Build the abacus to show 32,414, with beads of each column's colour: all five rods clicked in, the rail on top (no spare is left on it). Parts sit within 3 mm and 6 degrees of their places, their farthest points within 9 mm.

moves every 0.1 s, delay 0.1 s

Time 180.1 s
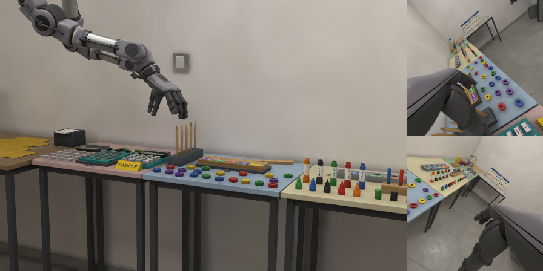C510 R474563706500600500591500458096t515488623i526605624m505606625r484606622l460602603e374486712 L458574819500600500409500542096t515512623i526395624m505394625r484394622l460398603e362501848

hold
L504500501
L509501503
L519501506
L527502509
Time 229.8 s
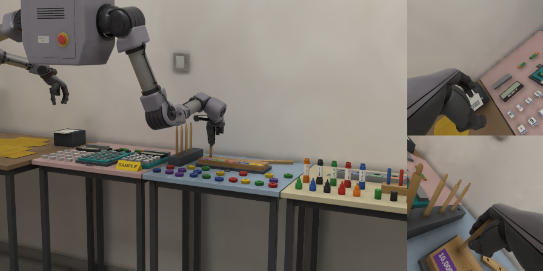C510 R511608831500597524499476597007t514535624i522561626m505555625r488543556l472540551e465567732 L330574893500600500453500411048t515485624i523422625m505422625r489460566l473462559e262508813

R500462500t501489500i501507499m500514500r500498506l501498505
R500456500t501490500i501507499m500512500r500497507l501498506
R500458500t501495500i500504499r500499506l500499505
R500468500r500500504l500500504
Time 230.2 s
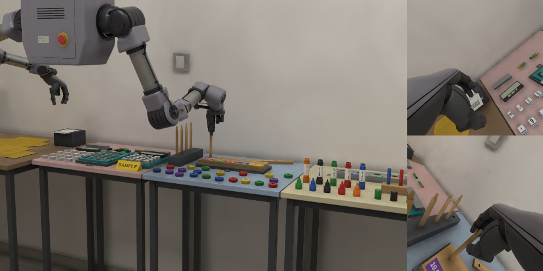C510 R511594831500597524499476597027t515526624i522568626m505567625r489540561l473538555e468567731 L330574893500600500453500412048t515485624i523422625m505422625r489460566l473462559e262508813

R500479500r500500503
R500490500
hold
hold
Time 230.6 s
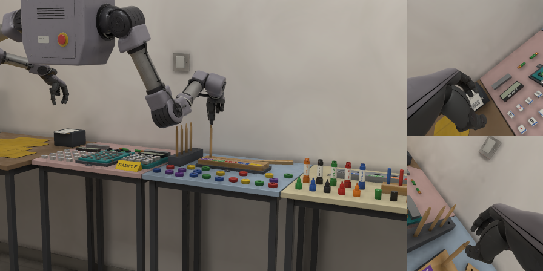C510 R511584831500597524499476597030t515524624i523570625m505570625r489540566l473538559e470565732 L330574893500600500453500411048t515485624i523422625m505422625r489460566l473462559e262508813

hold
Rt500499501i500502501m500499500
Rt500491502i501510503m500492496
Rt499479502i502523502m500477477
Rt500470499i503529499m500476462
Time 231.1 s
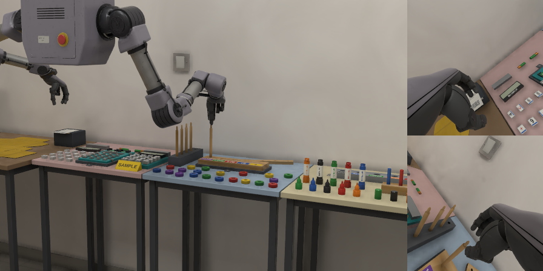C510 R511585831500597524499476597036t515520626i523576627m505565622r489540566l473538559e471565732 L330574893500600500453500412048t515485624i523422625m505422625r489460566l473462559e262508813

Rt500472497i502524497m500485461
Rm500497475
Rm500499489
Rm500499494
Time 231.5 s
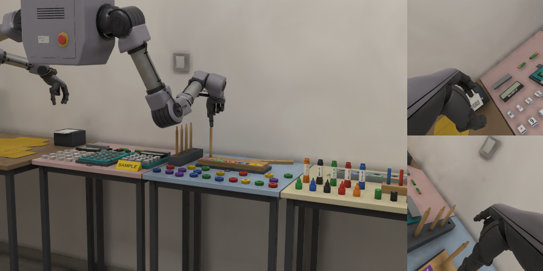C510 R511585831500597524499476597070t515489623i526603625m505544578r489540566l473538559e471565732 L330574893500600500453500412048t515485624i523422625m505422625r489460566l473462559e262508813

Rm500499496
R499500497t500503501i500497501
R496500492499501501500t500506501i499493500
R492500482497503503500t500509501i499490500
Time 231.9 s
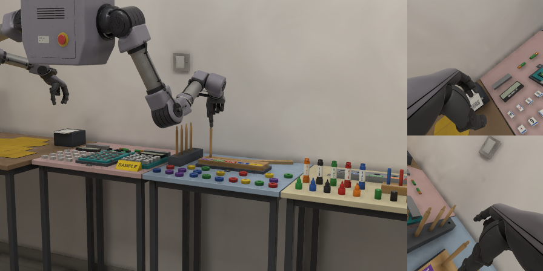C510 R510584830499597523500477597066t515491624i525600626m505543575r489540566l473538559e470566730 L331574893500600500453500411048t515485624i523422625m505422625r489460566l473462559e262508813

R487500471496504506500t500511500i499490499
R483505463495505508500t500511500i499491500
R480513460493506509500t500511500i499491500
R478523466492506509500t500511500i499490500
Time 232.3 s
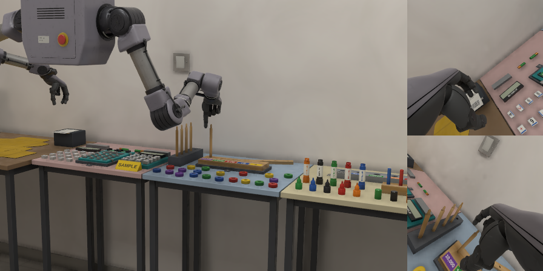C510 R503587816491598516509485598046t515504624i524587626m505543575r489540566l473538559e470565715 L331574892500600500453500412048t515485624i523422625m505422625r489460566l473462559e262508813

R478533475493506509500t500511500i499489500
R479541483494505509500t500504500i500495500
R480546487494505509500t500503500i500496500
R481547488494505508500
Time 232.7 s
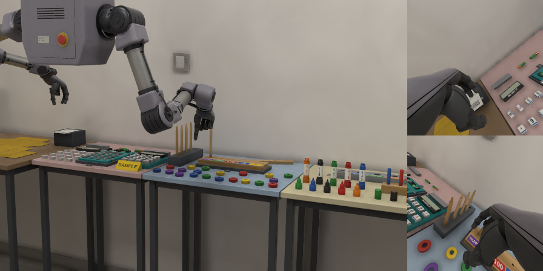C510 R494603807479598508518496598033t515513624i523578626m505543575r489540566l473538559e461568709 L330574893500600500453500411048t515485624i523422625m505422625r489460566l473462559e262508813

R481547488494505507500t500502500
R481543486496504505500t500503500
R481539484497503503500t500502500i500496500m500500499
R484532483498501502500t500507500i499492499m500500497r500501498l500500498
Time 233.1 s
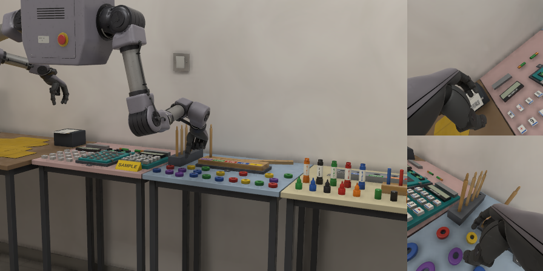C510 R487619802472596504524503597030t515515624i523576626m505543575r489540566l473538559e453570709 L330574893500600500453500411048t515485624i523422625m505422625r489460566l473462559e262508813

R488520488t500501500i500501500m500500499r500500501l500499500
R494510493500500500500i500503500m500500501r500500501
Rl500500501
hold
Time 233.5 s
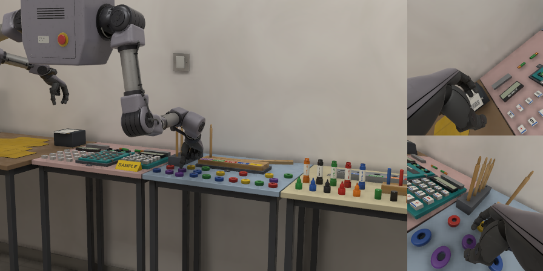C510 R482627797471596503524505597028t515517624i523576625m505543574r489540566l473537559e447570705 L330574893500600500453500412048t515485624i523422625m505422625r489460566l473462559e262508813

hold
hold
R500500500
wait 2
R500505500t500502500i500499500
R500509500t500507499i499495499m500500499r500500499l500500499
R500512501t500502500i500499500m500501500r500500499l500500501
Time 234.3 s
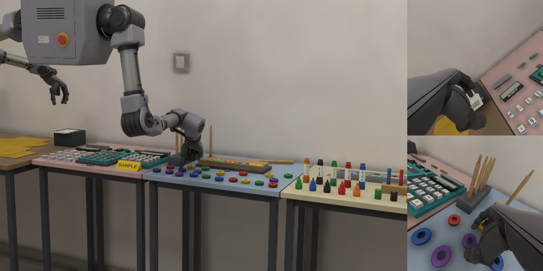C510 R482629797471596503524505597025t515519624i523574625m505543574r489540566l473538559e447570706 L330574893500600500453500411048t515485624i523422625m505422625r489460566l473462559e262508813

R500511501t500504500i500497500m500500501r500501500
Rt500503501i500497501m500500501r500500501l500500501
R500502499t500504500
Rt500504500i500495500
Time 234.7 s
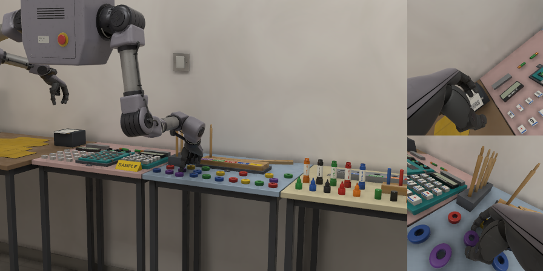C510 R482631798471596503524504597019t515523625i523571626m505544575r489540566l473538560e446570707 L330574893500600500453500411048t515485624i523422625m505422625r489460566l473462559e262508813

Rt500505500i500494500
R500500499t500501500i500497500
R500495499t501507499i500491498m500500498r500500498l500500499
R501487500t502513496i499485495m500500497r500500497l500500497
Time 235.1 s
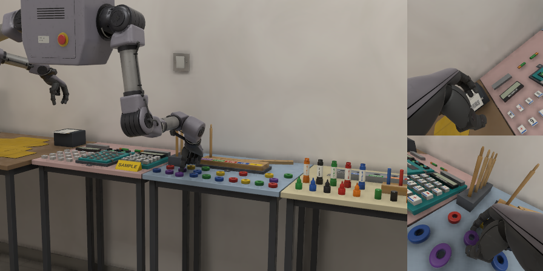C510 R482631797471596503524505597018t515524625i522569626m505544574r489540566l473538560e447570706 L330574893500600500453500411048t515485624i523422625m505422625r489460566l473462559e262508813

R505473506t502515496m500500497
R510462512t501510498i499492498m500500497r500500497
R516456519t502508499i500494499m500500497r500500497l500500498
R520457523m500500497l500500498
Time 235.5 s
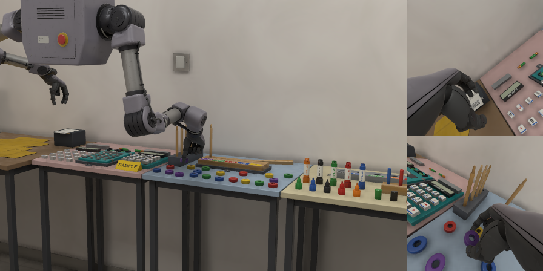C510 R486617801471596503524505597016t514525624i522569626m505544570r489540562l473538557e452570708 L330574893500600500453500412048t515485624i523422625m505422625r489460566l473462559e262508813

R521457525m500500497r500500497l500500498
R522457526m500500497l500500498
R521457525t501507498m500500497r500501497l500501498
R522457526
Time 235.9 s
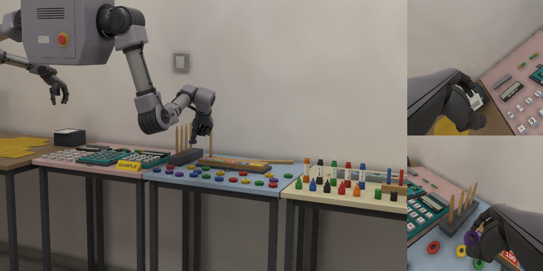C510 R495599812471596503524505597017t515525624i522569626m505544567r489540559l473538554e463568719 L330574893500600500453500411048t515485624i523422625m505422625r489460566l473462559e262508813

R524460528m500500497r500501498l500501498
R526465530
R528477532
R528488532t502507499m500501499r500501499l500501499
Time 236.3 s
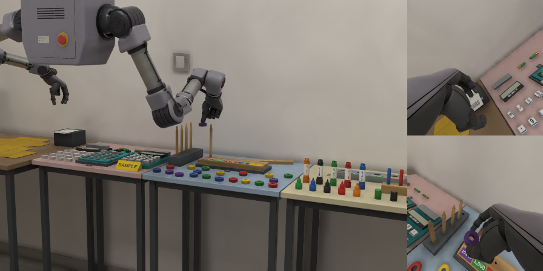C510 R506585824471596503524505597017t514525624i522569626m505544564r488541557l473539552e473564735 L331574893500600500453500411048t515485624i523422625m505422625r489460566l473462559e262508813

R521496526t502508499i499491498
R513500517t502509498i499490497r500501499
R506502507t502511498i499488497
Rt502507498i500493498
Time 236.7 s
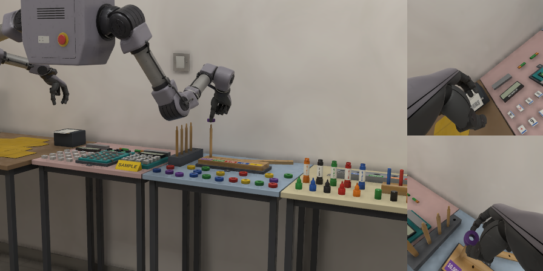C510 R512584832471596502524505597017t515525624i522568626m505545563r488542556l472540552e476560745 L330574893500600500453500411048t515485624i523422625m505422625r489460566l473462559e262508813

hold
hold
Rt501507499
hold
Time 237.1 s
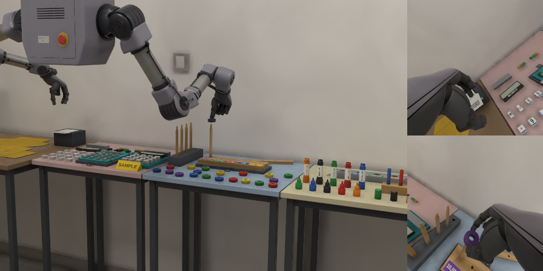C510 R512584832471596503524505597017t515524624i522569625m505545563r488543556l472540552e476560745 L330574893500600500453500411048t515485624i523422625m505422625r489460566l473462559e262508813

hold
R499505499
R498511499
R498519499
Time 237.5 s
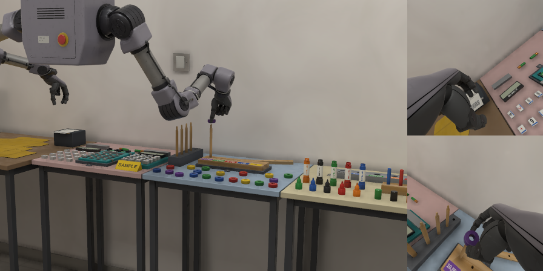C510 R512586832471596503524505597017t515524624i522569625m505545563r488543556l472540552e475561744 L331574893500600500453500412048t515485624i523422625m505422625r489460566l473462559e262508813

R499523500
R500528500
R500532500
R500541500
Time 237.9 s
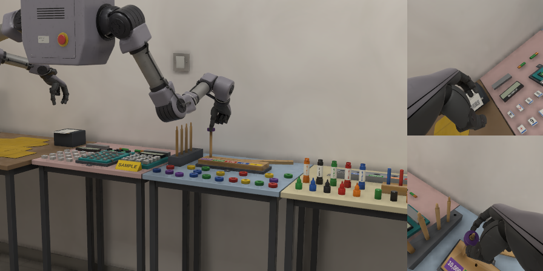C510 R512597832471596503524505597017t515524624i522569625m505545563r488543556l472540552e472562744 L330574893500600500453500411048t515485624i523422625m505422625r489460566l473462559e262508813

R499550500
R499551499t502510498i499491498
R500544500t502511498i499490498
R500533500t502513497i499488497
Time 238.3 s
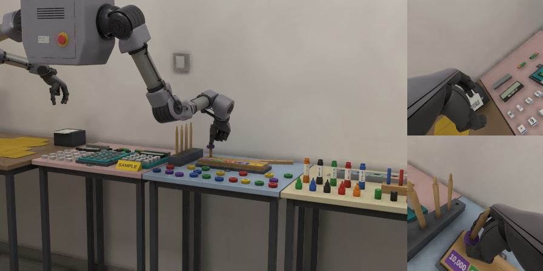C510 R512617832471596502524505597017t515525624i522569625m505545563r488543556l472540552e469563745 L330574893500600500453500411048t515485624i523422625m505422625r489460566l473462559e262508813

R500521500t502510498i499490498
R500510500t501503499i500497499
Rt500499500i500501500
Rt500499500
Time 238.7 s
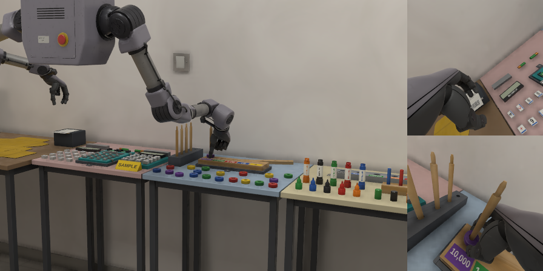C510 R512623832471596503524505597018t514524624i522570626m505545563r488543556l472540552e469563747 L330574893500600500453500411048t515485624i523422625m505422625r489460566l473462559e262508813

R500500500t500499500i500501500
Rt500499500i500501500
Rt500498500i500502500
R501499500i500501500
R505496497t500495500i500505500m500500501r500500501l500500501
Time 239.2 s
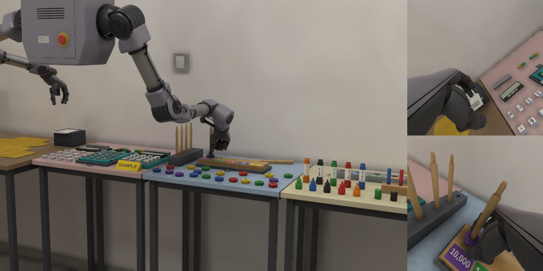C510 R512623832471596503524505597021t514522624i523572626m505545563r488543556l472540552e469563746 L330574893500600500453500411048t515485624i523422625m505422625r489460566l473462559e262508813

R510490494m500499505r500499505l500499504
R517483488m500498507l501498505
R519478483t501498500m500499507r500499505l500498506
R509483479500502501500m500500506r500499505
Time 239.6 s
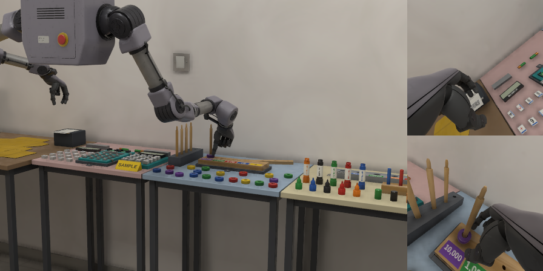C510 R518617827471596503524504597027t514518624i523576626m505543570r488541561l473538557e474562742 L331574893500600500453500412048t515485624i523422625m505422625r489460566l473462559e262508813

R493490477500503501500r500499505
R474498474500504500500l500500501
R461503471500504500500m500500501l500500501
R454506470500504501500m500500501
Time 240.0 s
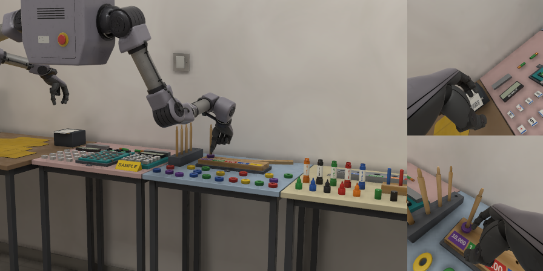C510 R509615817472596504529504595027t515517624i523576626m505543573r489540566l473538559e468567727 L331574893500600500453500412048t515485624i523422625m505422625r489460566l473462559e262508813

R453507469500505501500
R454506470500505500500
R454507469500505500500
R455508469500505501500
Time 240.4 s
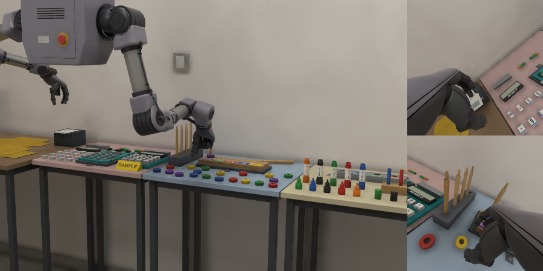C510 R490617804472596507536504593027t515517624i523576626m505543574r489540566l473538560e451570710 L330574893500600500453500412048t515485624i523422625m505422625r489460566l473462559e262508813

R456509470500504501500
R460514471500503500500
R465520473499502500500
R476520480
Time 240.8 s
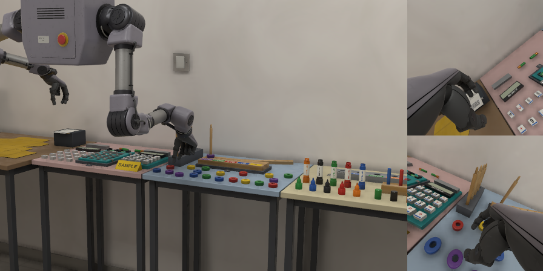C510 R473623792472596508541505591027t515517624i523576626m505543574r489540566l473538560e432569699 L330574893500600500453500412048t515485624i523422625m505422625r489460566l473462559e262508813

R488513488
R496507495
hold
hold
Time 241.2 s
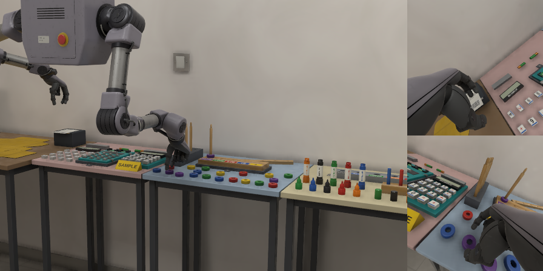C510 R470627788472596507541505591027t515517624i523576626m505543574r489540566l473538560e428568697 L331574893500600500453500412048t515485624i523422625m505422625r489460566l473462559e262508813

hold
hold
hold
R501504499t500501500i500498500
R501509499501501500500t500506500i499493499m500500499r500500499l500500499
